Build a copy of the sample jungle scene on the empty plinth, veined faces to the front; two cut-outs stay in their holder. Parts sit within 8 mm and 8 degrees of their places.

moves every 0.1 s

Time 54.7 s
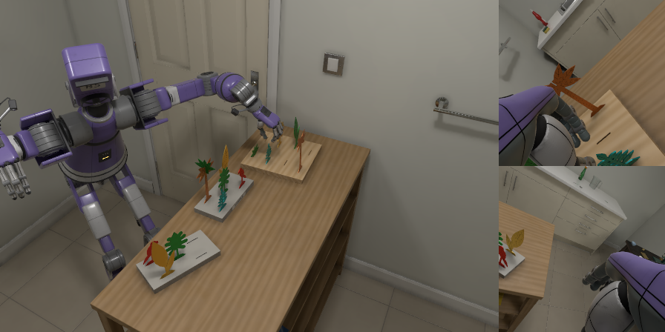C537 R346669457500600500563500423096t515488623i521606624m504606625r487607622e277674476 L517723589508598518409500541020t515471624i521436625m504436625r487435622e454696653

L500507500
L500515500t500499500i500502500m500503500r500503500
L500523500i500501500m500501500
L500527500t500498500
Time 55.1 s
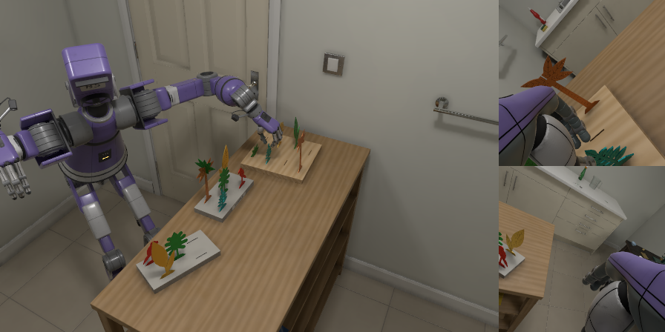C537 R346669457500600500563500423096t515488623i521606624m504606625r487607622e277674476 L517731589508598518409500541018t515470624i521437625m504437625r487438622e453696653

L500522500t500497500i500502500m500502500
L500513500t500499500i500501500m500501500
Li500501500m500502500
L500501500t500499500i500501500
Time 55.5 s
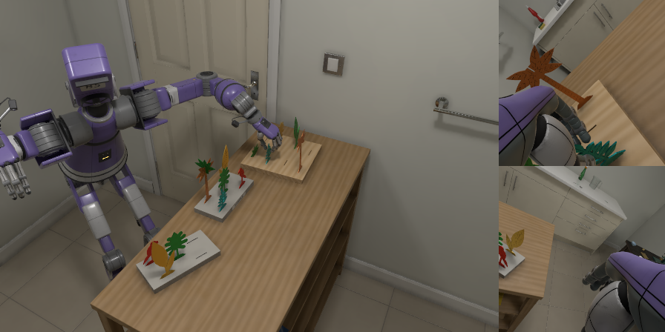C537 R346669457500600500563500423096t515488623i521606624m504606625r487607622e277674476 L517736589508598518409500541014t515468624i521439625m504439625r487438621e452697654

hold
Lt500497500i500504500m500505500r500505500
Lt500497500i500504500
Lt500497501i500505500m500505500r500505500
Lt500497501i500505500m500505500r500505500
